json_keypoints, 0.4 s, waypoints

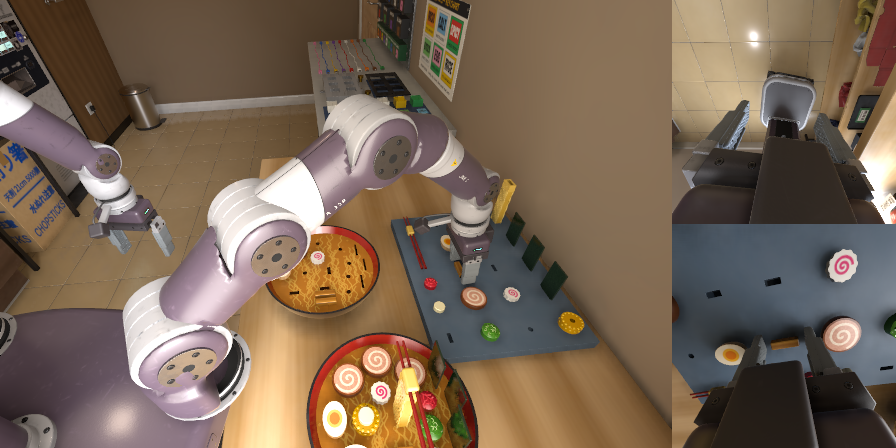R 367 -622 38, 3 -13 -99, -98 -19 -1, 56. L 341 78 78, 0 0 -100, 0 -100 0, 94. Base. Camera -128 -409 594, 74 9 -67, 9 -100 -3
{"right": {"points": [363.3, -606.1, 156.9, 404.6, -614.9, 38.2, 329.7, -629.3, 37.7]}, "left": {"points": [341.5, 77.6, 198.0, 341.3, 20.6, 78.0, 341.4, 134.6, 78.0]}, "base": [0.0, 0.0, 0.000]}

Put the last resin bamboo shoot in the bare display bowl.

{"right": {"points": [363.3, -605.6, 156.9, 377.0, -620.3, 38.2, 357.4, -624.1, 38.1]}, "left": {"points": [341.8, 77.8, 197.9, 341.7, 20.7, 78.0, 341.8, 134.7, 77.9]}}
